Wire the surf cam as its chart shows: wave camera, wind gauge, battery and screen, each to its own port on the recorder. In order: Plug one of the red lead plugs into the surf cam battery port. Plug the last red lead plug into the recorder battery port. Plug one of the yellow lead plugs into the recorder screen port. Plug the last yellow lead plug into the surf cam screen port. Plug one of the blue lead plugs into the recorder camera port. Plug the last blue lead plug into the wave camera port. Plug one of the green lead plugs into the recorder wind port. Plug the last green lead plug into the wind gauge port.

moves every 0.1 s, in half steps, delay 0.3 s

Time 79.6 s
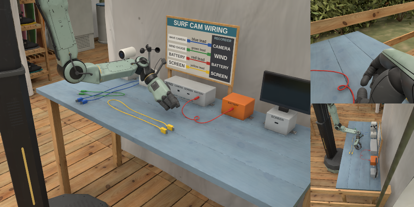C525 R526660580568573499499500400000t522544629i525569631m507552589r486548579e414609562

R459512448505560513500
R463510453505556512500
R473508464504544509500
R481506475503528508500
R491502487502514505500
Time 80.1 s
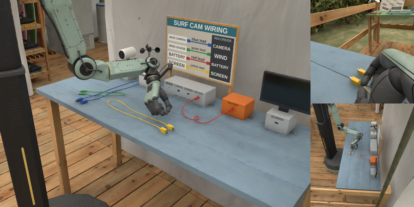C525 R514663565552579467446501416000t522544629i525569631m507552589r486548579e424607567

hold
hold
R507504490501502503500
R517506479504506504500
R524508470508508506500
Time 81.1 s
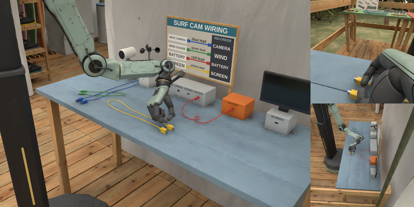C525 R515667553535586462427500431000t522544629i525569631m507552589r486548579e436604568

hold
R502502501
R504500504
R509500509
R513498511
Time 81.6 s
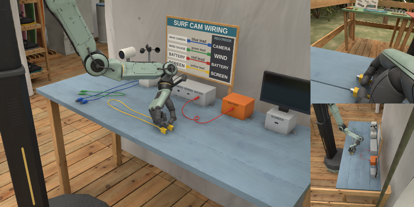C525 R516670552534587463427500432000t522544628i525569631m507552589r486548579e438603568

R514498512
R513498513
R512502512
R513512511
R513518511
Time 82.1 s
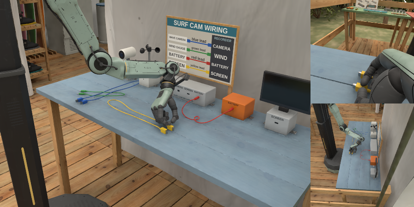C525 R519670554534587463427500432000t522544628i525569631m507552589r486548579e441601569

R507516508
R502512505t500497500i499505502
R490502506t500494500i498509503
R479490510t500491500i497513502
R472486511t500490500i497516501
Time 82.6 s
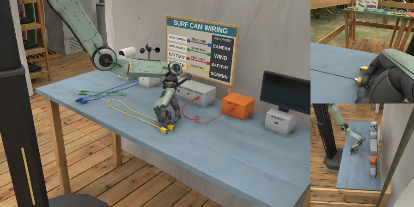C525 R521671557534586463427499432000t522544628i525568629m507552589r486548579e446599572

R474488512t500491502i498511500
R483492507t500495501i500503500
Rt500498500i500498500
hold
hold
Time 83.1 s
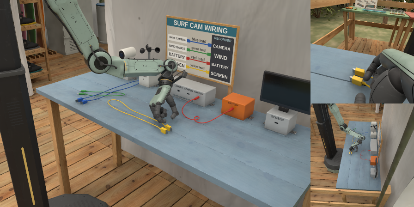C525 R516669560534587463427500432020t522531629i522586631m507552589r486548579e441601571

R494494495i500499500
R485486486501502498500
R466482470501502494500
R448482452503502490500
R432484439504502487500
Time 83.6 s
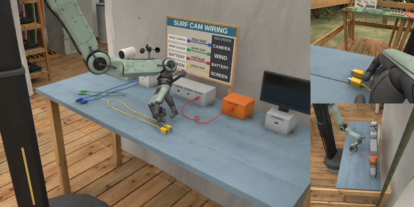C525 R515668559534587463427500432019t522530629i523583631m507552589r486548579e439602571

R428486438504504487500
R448492461504504487500
R479500494507504486500
R513508531511504487500
R535512555512504490500
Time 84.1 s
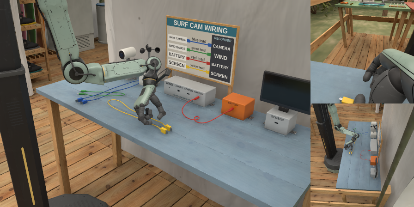C525 R500663546542584466426511434019t522530629i523583631m507552589r486548579e418608560

R529508541507502495500
hold
hold
hold
hold
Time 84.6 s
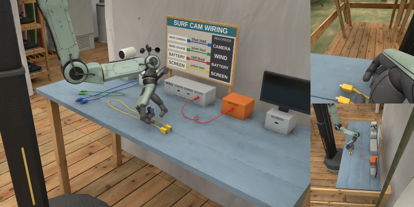C525 R504665554549582472425523438019t522530629i523583631m507552589r486548579e417609560

hold
hold
R498500499 B501500500
R496500498 B502500500
hold
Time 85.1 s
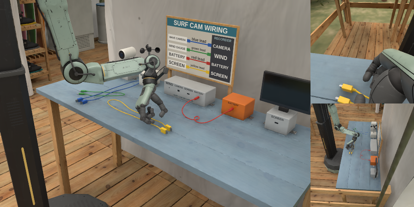C525 R504665554549583472425523437019t522530629i523583631m507552589r486548579e417609560

R500500500
hold
hold
hold
R500498500e500506500
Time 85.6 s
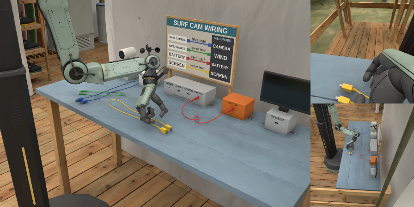C525 R504665554549583472425523437019t522530629i523583631m507552589r486548579e417609560

Re500516500
Re500526500
R500500500e500528500
Re500522500
hold
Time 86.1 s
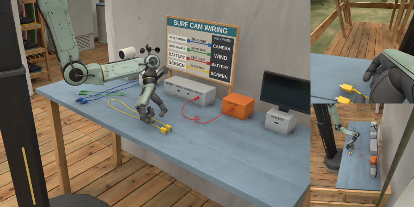C525 R504664554549583472425523437019t522530629i523583631m507552589r486548579e417610560

hold
hold
R500502500
hold
hold
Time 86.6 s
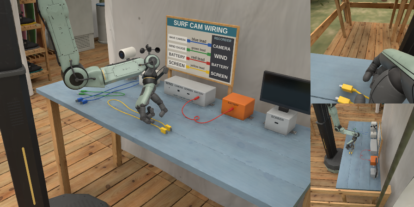C525 R504664554549583472426523437019t522530629i523583631m507552589r486548579e417615560

R509502513504500497500
R517502524506500496500
R513502518
R505502507
hold
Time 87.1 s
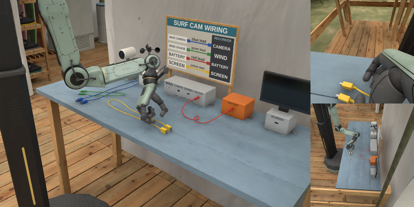C525 R505665556550582473426525438019t522530629i523583631m507552589r486548579e418615561

hold
R507502495496502504500
R517506493492502512500
R528510489488500521500
R532512485484500523500
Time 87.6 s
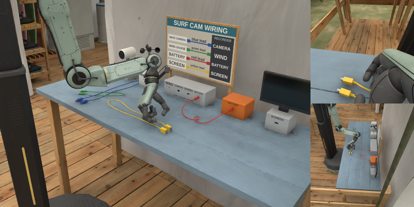C525 R506665557550583474426525438019t522530629i523583631m507552589r486548579e419614561

R529516486485502522500
R522520487489502517500
R513524491494500508500
R505528494
R502526496500500500500
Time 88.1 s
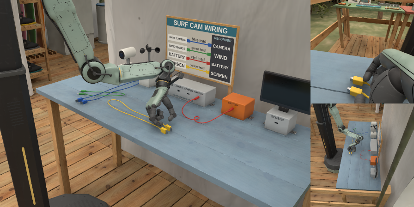C525 R513669553534586462422503437019t522530629i523583631m507552589r486548579e434610567

R503526499t500502500i499501503
R504526500t500505500i499499504
Ri499499504
Rt500504500
Ri499500505
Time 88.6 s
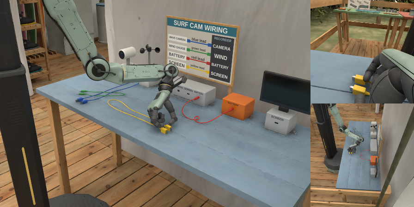C525 R513672552531586459422499438017t522531629i524580626m507552589r486548579e440608568

Rt500502500i499500505
Rt500502500
Rt500503499i499501505
Rt500503499i499501505
Rt500503500i499501505
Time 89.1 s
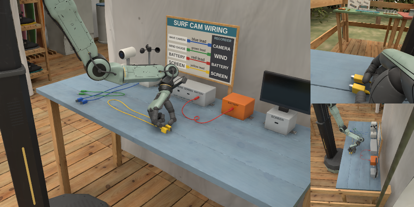C525 R513672553530586459422498438008t522536629i525574625m507552589r486548579e440608569

Rt500503500i500498502
Rt500503500i500496500
Rt499504500i500496500
Ri500496500
Rt500501499i500498499
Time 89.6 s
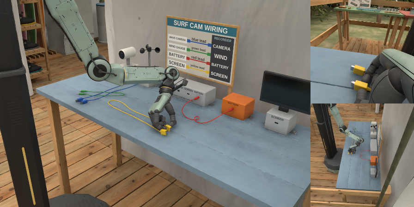C525 R515675552531586460422499438003t523541629i524573630m507552589r486548579e440608568

Rt501506497i501493497m500500497r500500497
Rt502510495i502489495m501500496r500500496
Rt502511495i502489495m501500496
Rm500500496r500500497
Rm500500496r500500497
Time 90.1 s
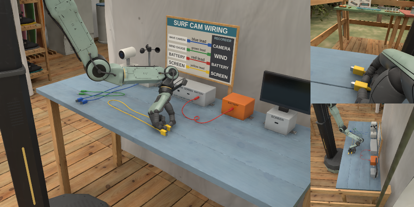C525 R514675552532586461422500437000t522543628i524570630m508552587r486548578e439609568

Rm500500496r500500497
Rm500500496r500501497
hold
R500498500m500500497r500501497
R502494501500498500500
